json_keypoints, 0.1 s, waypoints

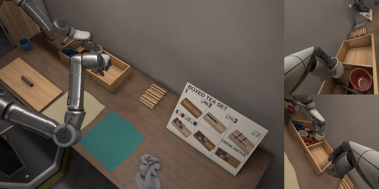R 600 -369 222, 0 0 -100, 82 58 0, 21, tips 16 32 134, 25 69 135, 7 69 135, -11 43 71. L 682 -115 140, 17 -11 -98, -81 55 -21, 0, tips 17 -42 134, 26 -59 135, 8 -59 135, -11 -46 60. Base. Camera 181 -1182 1300, 36 43 -83, 75 -66 -2
{"right": {"points": [600.8, -369.4, 342.3, 583.7, -381.1, 222.4, 616.9, -357.7, 222.3], "thumb": [15.6, 32.3, 133.9], "index": [25.5, 69.3, 135.3], "middle": [7.2, 68.8, 134.8], "ring": [-10.6, 43.3, 71.2]}, "left": {"points": [661.4, -101.1, 257.3, 673.7, -109.1, 137.7, 690.3, -120.4, 141.9], "thumb": [17.2, -42.2, 133.5], "index": [25.9, -58.8, 135.2], "middle": [7.6, -58.8, 135.0], "ring": [-10.8, -46.4, 60.0]}, "base": [0.0, 0.0, 0.000]}

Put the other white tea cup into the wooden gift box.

{"right": {"points": [600.3, -369.6, 342.4, 583.3, -381.2, 222.4, 616.5, -357.9, 222.3], "thumb": [15.7, 31.8, 134.0], "index": [25.5, 69.1, 135.3], "ring": [-10.6, 43.3, 71.3]}, "left": {"points": [660.8, -100.6, 248.1, 673.7, -108.9, 128.7, 689.8, -120.0, 132.9], "thumb": [16.3, -59.3, 126.4], "index": [23.8, -49.6, 131.0], "middle": [6.4, -49.2, 129.8], "ring": [-10.8, -46.0, 60.1]}}
